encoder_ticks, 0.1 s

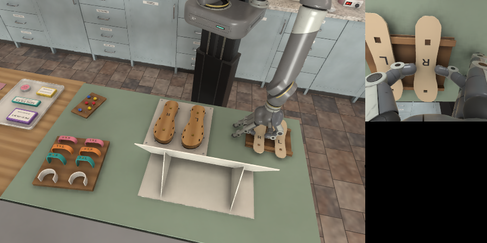R joints -76 62 -14 110 54 17 79, 269 408 20, 0 0 -100, 33 -94 0, 37, tips 0 -33 158, 30 108 171, 0 28 160, -30 108 170. Torso joints 958. Base. Camera 1043 448 847, -58 -33 -75, -54 84 6
1182,2755,1884,3303,2658,2246,2944,37,0,-33,158,30,108,171,0,28,160,-30,108,170,958,0,0,2048

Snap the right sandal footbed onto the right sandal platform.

1185,2730,1879,3322,2639,2252,2927,23,0,-29,156,30,109,170,0,24,158,-30,110,170,958,0,0,2048
